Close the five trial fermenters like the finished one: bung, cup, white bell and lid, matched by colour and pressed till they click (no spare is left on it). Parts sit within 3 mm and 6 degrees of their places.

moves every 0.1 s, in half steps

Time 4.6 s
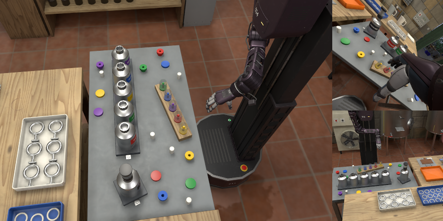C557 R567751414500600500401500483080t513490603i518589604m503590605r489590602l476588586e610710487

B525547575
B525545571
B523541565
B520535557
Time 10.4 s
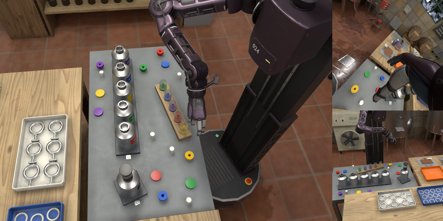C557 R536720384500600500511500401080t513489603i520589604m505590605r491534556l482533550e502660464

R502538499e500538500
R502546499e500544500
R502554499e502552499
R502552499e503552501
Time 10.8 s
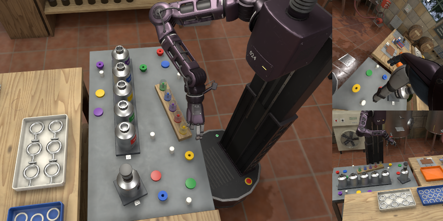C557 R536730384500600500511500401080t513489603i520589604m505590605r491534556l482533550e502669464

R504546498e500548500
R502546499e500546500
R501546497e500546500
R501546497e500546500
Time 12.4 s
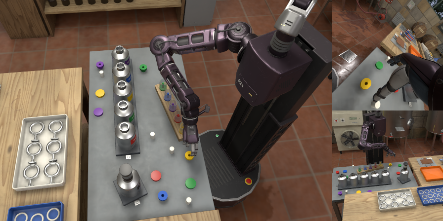C557 R536769384500600500511500401080t513489603i520589604m505590605r491534556l482533550e503708464

R504546498e500548500
R502544499e500546500
R502534499e498538501
R502524499e498526501
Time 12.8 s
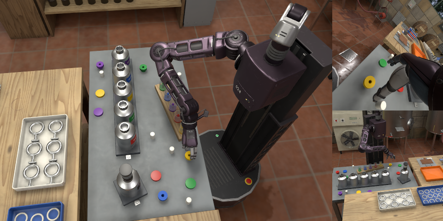C557 R536777384500600500511500401080t513489603i520589604m505590605r491534556l482533550e502717464

R502514499e500516500
Re500506500
hold
hold
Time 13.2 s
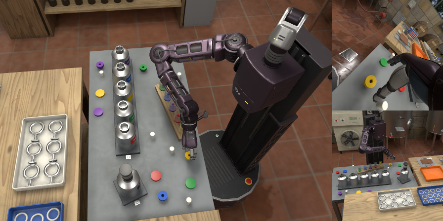C557 R536779384500600500511500401080t513489603i520589604m505590605r491534556l482533550e502719464

R501500497
hold
R502502499t500504501i500495501m500495500
R504516498502500499500t500512501i500492501m500488500
R505532497t500511501
R505546497t500506500i500495500m500495500
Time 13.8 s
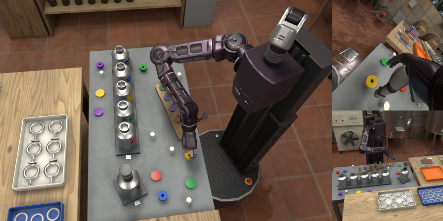C557 R537782383500600500511500401069t513499605i520581605m505580605r491534556l482533550e503721463

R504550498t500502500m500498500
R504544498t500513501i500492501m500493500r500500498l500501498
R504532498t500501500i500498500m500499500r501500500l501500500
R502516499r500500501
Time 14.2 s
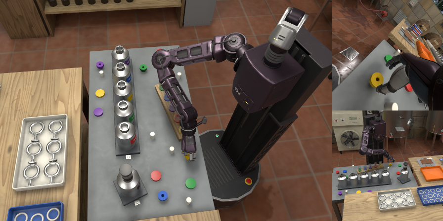C557 R537791383500600500511500401055t513507605i520575606m505575605r492534554l482533549e505726463

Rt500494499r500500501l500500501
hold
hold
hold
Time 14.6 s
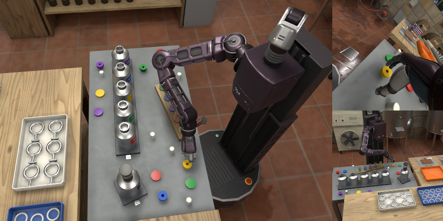C557 R537791383500600500511500401063t513501604i520577605m505577605r492534556l482533550e505727463

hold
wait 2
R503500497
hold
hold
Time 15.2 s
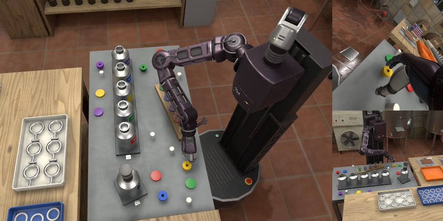C557 R537791383500600500511500401063t513501604i520577605m505577605r492534556l482533550e505727463

hold
R497498484
R493496466500498500500
R490496450
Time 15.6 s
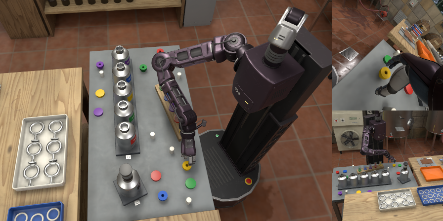C557 R536791379500600500512500401063t513501604i520577605m505577605r492534556l482533550e505726460

R490498445
R490498454
R495498469
R498498486
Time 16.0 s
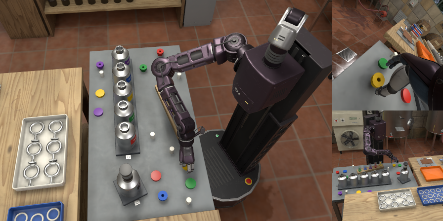C557 R534791371501600500512500401063t513501604i520577605m505577605r492534556l482533550e504725451

hold
hold
hold
hold
R502524499501500502500t500506500i500495500m500495500
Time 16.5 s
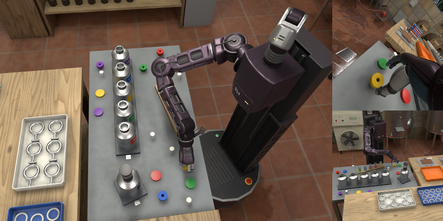C557 R534791370500600500512500401063t513501604i520577605m505577605r492534556l482533550e504725451

R501548502
R503552501t500506500i500495500m500495500
R502538499498500501500t500505500i500495500m500495500
R502520499t500505500i500495500m500495500
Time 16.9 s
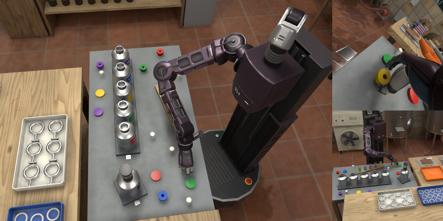C557 R534800371500600500512500401049t513509604i520570605m505571605r492534556l482533550e507731451

Rt500505500i500495500m500495500
Rt500505500i500495500m500495500
Ri500495500m500495500
Rt500504500i500495500m500495500
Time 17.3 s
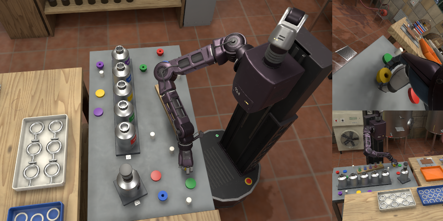C557 R534801371500600500512500401039t513513604i520564605m505565605r492534556l482533550e507731451

Rt500504500i500495500m500495500
Rt500501500i500499500m500499500
Rt500506499i500498499m500498499r500500499l500500499
Rt501513498i500495499m500496498r500500497l501500498
Rt501516497i499493499m500493498
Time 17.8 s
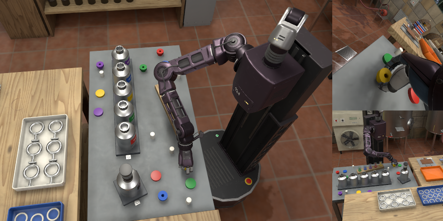C557 R534801371500600500512500401036t513514604i520563605m505563605r492534554l482533549e507731451

Rl501500498
R499490503t501515497i499491498m500492498r500500498l501500498
R492468510500502500500r500500498e487474510
R477450526500506500500r500500498l500500498
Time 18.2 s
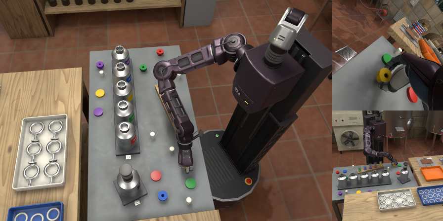C557 R533798372499600500511500401034t513515604i520562605m506562605r492534552l483533547e506729452

R460440547500510500500i499492499r500500498l500500498
R445438563500514500500
R440442570502516499500r500500498l500500498
R439446572502516499500
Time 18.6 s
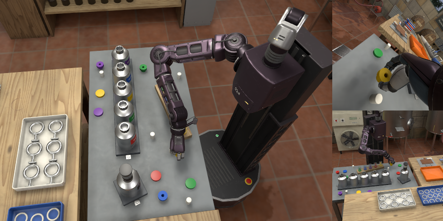C557 R522786383500600500502500400034t513515604i520562605m506562605r492533550l482533545e503719467

R439450572500516500500
R437452573500518500500e511444581
R437454573500518500500r500501499l500501499e516444578
R433456575502520499500
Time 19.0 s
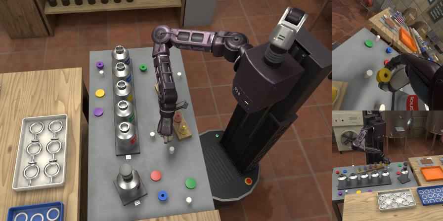C557 R509776399500600499490499401034t513515604i520562605m506562605r492534548l482533544e505708484

R435458574502520499500
R435458574501520502500
R434460577501520502500r499501499l500501500
R434464577500520500500
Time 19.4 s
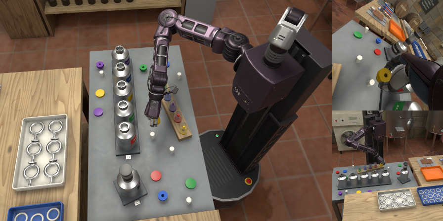C557 R495767414499600500476500403034t513515604i520562605m506562605r492534548l482534543e511700499

R433464575500520500500
R432464576500520500500
R432466578502520499500
R431468578503518501500
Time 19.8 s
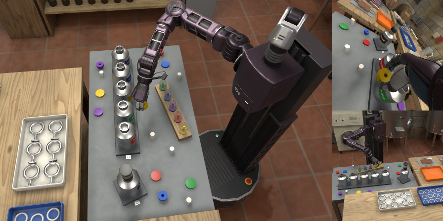C557 R480760431500600499462500408034t513515604i520562605m506562605r491535547l482535543e519698508

R432472578501516502500e520490524
R431472578500516500500e519490518
R431474578500516500500e512494512
R435478574501514502500
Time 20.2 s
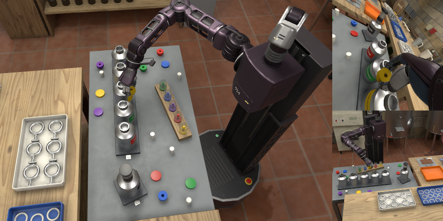C557 R466754447500600499452499412034t513515604i520562605m506562605r491535547l482535543e523696512

R441484567503512501500
R453492555502510499500
R467498537500506500500
R482500519501504502500
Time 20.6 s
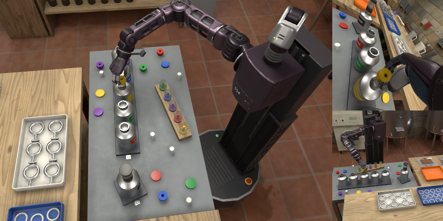C557 R455753459500600500446500416034t513515604i520562605m506562605r491535547l482535543e522696512

R493500508
hold
hold
hold
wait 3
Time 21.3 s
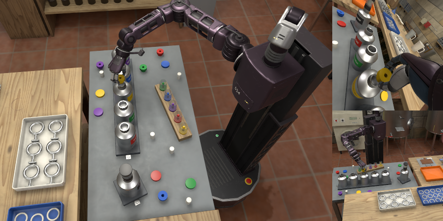C557 R454753460499600500445500417034t513515604i520562605m506562605r491535547l482535543e522696512

R504512498
R505528497
R505536497
R504534498
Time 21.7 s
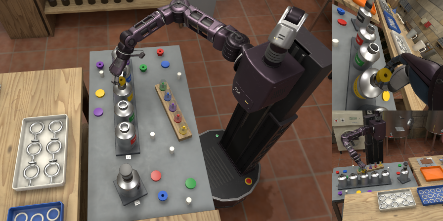C557 R455758460499600500445500417034t513515604i520562605m506562605r491535547l482535543e522697511

R502524499
R502514499
R502506499500500500500
hold
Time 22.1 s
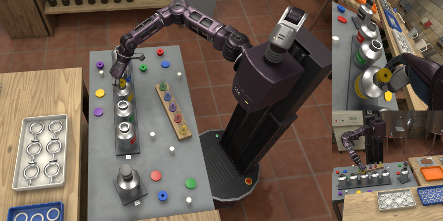C557 R455761460499600500445500417035t513515604i520562605m506562605r491535547l482535543e521698511

hold
Rt501512498i500494499m499495499r500501500
Rt500504500i500498500m500498500
Rt500499500i500501500m500501500r500499500
Rt500497500i500503500m501503500r500499500
Rt500495500i500505500m500505500
Rt500494500i500508500m500508500r500499503l500500501
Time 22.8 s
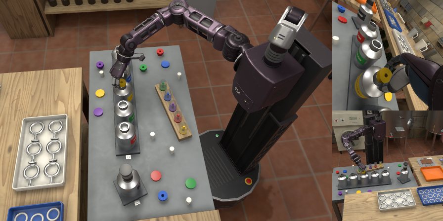C557 R455762460500600500445500417043t513510604i520566606m506566605r491535547l482535543e521698511

Rt500496500i500506500m500506500l500498505
Rt500499500i500503500m500503500r500499506l500499503
R503494497
R501478497l501499502
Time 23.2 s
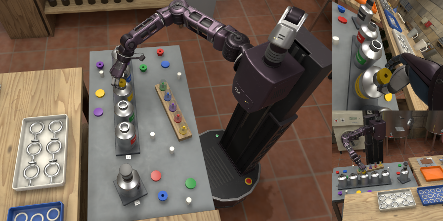C557 R455761460500600500445500416050t513508604i520571606m506571605r492533553l481534547e521698511

R499464494r500500502l501499503
R484472474
R470494454e463494462
R475518461r500501501l500500501
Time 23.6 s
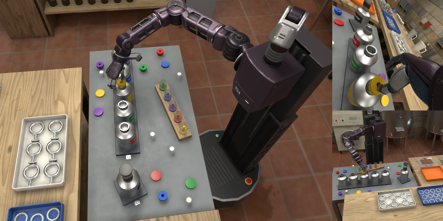C557 R451757454500600500445500416050t513508604i520571606m506571605r492533555l482533549e518697508

R489530481
R501532497500500500500
R503528503
R503528501
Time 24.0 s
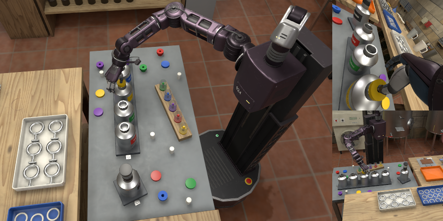C557 R450760453500600500445500417050t512508604i520571606m506571605r492534556l482533550e516698505

hold
Rt501501501
hold
hold
R502496504t502494501i500507500m500507500
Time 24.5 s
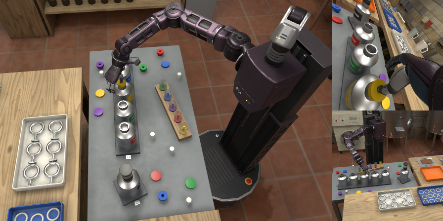C557 R450760453500600501445501417051t512507604i520571606m506571605r492534556l482533550e515698504

R505468506t502493501
R525446517496504502500t501490501
R554438535498510501500
R574454556498516501500t499499500
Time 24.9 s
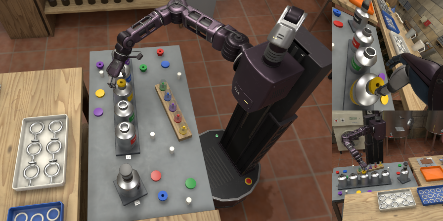C557 R454752457500600500442500418066t513499605i520578606m506578605r492534556l482533550e522696511

R581474570498518501500t499502499
R583490579500520500500e601514566
R578500583500522500500e605522555
R575508586500524500500e606524548
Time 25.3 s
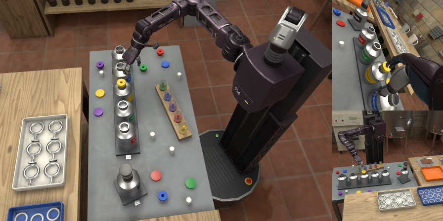C557 R471749473499600500431500428064t513501604i520578606m506578605r492534556l482533550e542698525

R571512586499524498500e604518538
R566518591501524497500e599514529
R561522593501526497500e595514520
R555528596502526499500
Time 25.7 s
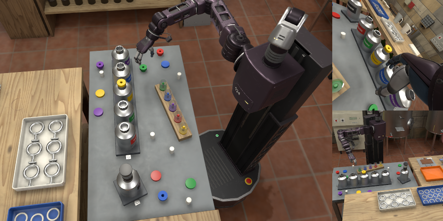C557 R484753492500600500419500441064t513501604i520578606m506578605r492534556l482533550e563701532

R551532595500526500500
R545536596500526500500
R540538596500526500500e561514498
R535542599502526499500e547520496
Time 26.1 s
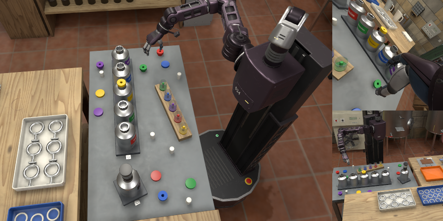C557 R494760513500600499410499457064t513501604i520578606m506578605r492534556l482533550e578703533

R530546598502526499500
R525552596502524499500
R521558594502522499500
R515564590500522500500
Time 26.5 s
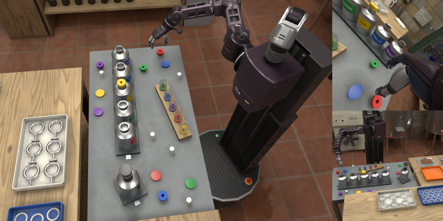C557 R499771533500600500404500473064t513501604i520578606m506578605r492534556l482533550e584708532

R510568584500520500500
R505570568502518499500
R503568549502514499500
R500554529503510501500
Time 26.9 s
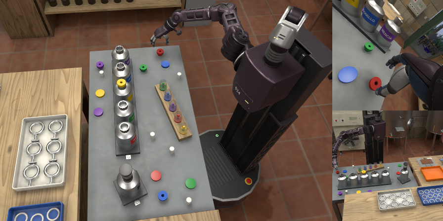C557 R501785548500600499401500486064t513501604i520578606m506578605r492534556l482533550e580717530

R500538513
R499520503502502499500
hold
hold
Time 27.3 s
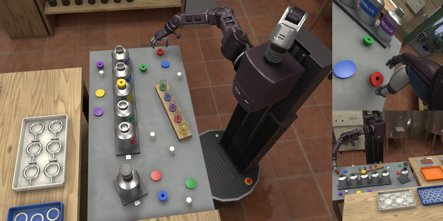C557 R501790550500600500401500488064t513501604i520578606m506578605r492534556l482533550e578720529

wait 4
R498498496
hold
hold
R500498496
hold
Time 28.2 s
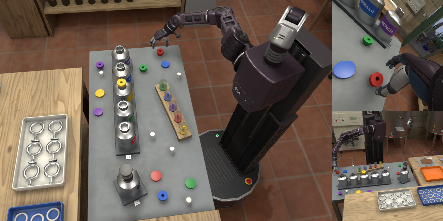C557 R500790550500600500401500488064t513501604i520578606m506578605r492534556l482533550e578720529

hold
R498524496t500506500i500496500m500495500
R497548495
R497550495t500506500m500495500
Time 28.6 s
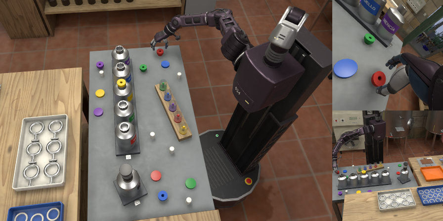C557 R500793550500600500401500488059t513504604i520576606m506575605r492534556l482533550e577723528

R500538496t500505500i500496500m500495500
R500520496t500505500m500495500
Rt500505500i500496500m500495500
Rt500505500i500496500m500495500
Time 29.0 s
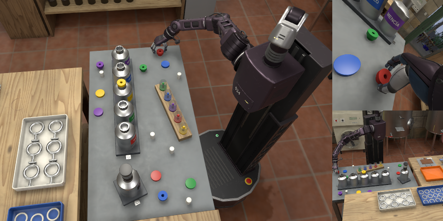C557 R500800550500600500401500488046t513510604i520571606m506568605r492534556l482533550e576727527

Ri500496500m500495500
Rt500504500i500496500m500495500
Rt500504500i500495500m500495500
Rt500499500i500495500m500500499
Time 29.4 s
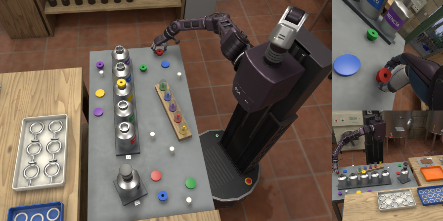C557 R500800550500600500401500488038t513513604i520566606m505564606r492534556l482533550e576727527

Ri500494500
Ri500494500m500501500
Rt500504500i500498499m500498500
Rt501511499i499498499m500496500r500500498l500500499
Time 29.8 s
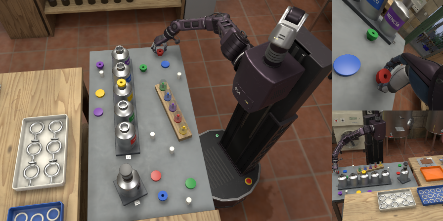C557 R500800550500600500401500488039t512511604i520561606m506564605r492534556l482533550e576727527

R499486494t501512499m500495499l501500498
R498464490500498500500i499496499r500500497
R495440474500494500500i500494499m500495499l501500498
R489426448500488500500r500500498l501500498
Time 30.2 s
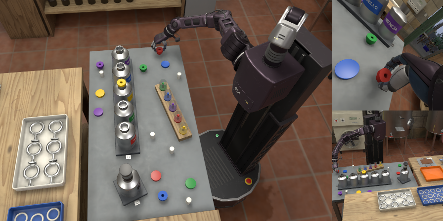C557 R500794548500600500401500486035t513514605i520562605m506563605r492534553l483533548e578722529

R481424425500484500500r500500498
R477432412500484500500t501511498i499494499r500500498l500500498
R473442404500482500500t501513497m499494498r500500498l500500498e495460509
R474448402500480500500t501514497i499493499r500500498e487472506
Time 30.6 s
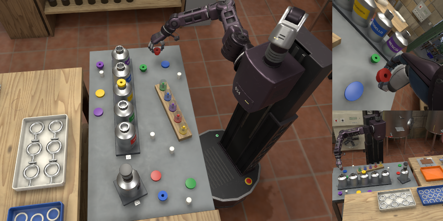C557 R496780531500600501403500475034t513515604i520562605m505563605r492534551l483533545e579710532

R473450400498480501500r500500498l500501498e480476505
R473456400498480501500r500501498e473480504
R472458396500478500500e463488502
R474462395499478498500
